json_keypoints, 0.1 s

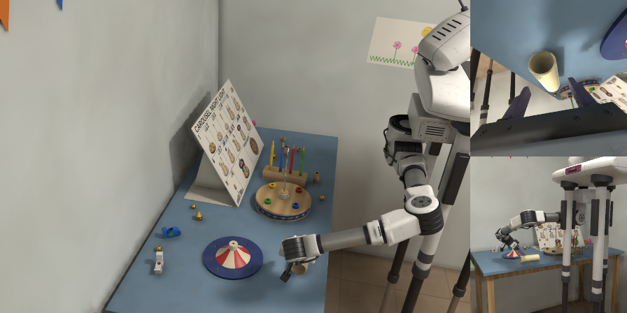R 530 284 876, -6 -70 -71, 100 -9 0, 74. Base. Camera 508 1432 1912, 18 -84 -51, -97 -23 3
{"arm": {"points": [537.5, 368.5, 961.3, 483.1, 288.3, 876.2, 577.1, 279.7, 876.6]}, "base": [0.0, 0.0, 0.000]}

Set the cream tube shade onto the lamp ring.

{"arm": {"points": [537.2, 368.4, 961.2, 483.4, 287.9, 876.1, 577.4, 280.1, 876.3]}}
